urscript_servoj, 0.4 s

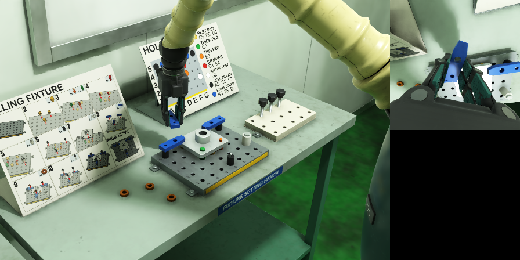R joints 129 5 -38 102 44 -39 2, 658 -577 117, 1 0 -100, -92 -39 -1, 28. Torso joints 700. Camera 488 776 913, 6 -85 -53, -100 -9 3
servoj([2.2488, 0.0861, -0.6629, 1.7858, 0.7622, -0.6894, 0.0352])
rq_move(192)
set_torso([0.700])

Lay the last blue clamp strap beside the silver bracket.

servoj([2.3948, 0.1027, -0.5971, 2.0370, 0.7029, -0.5161, -0.2159])
rq_move(252)
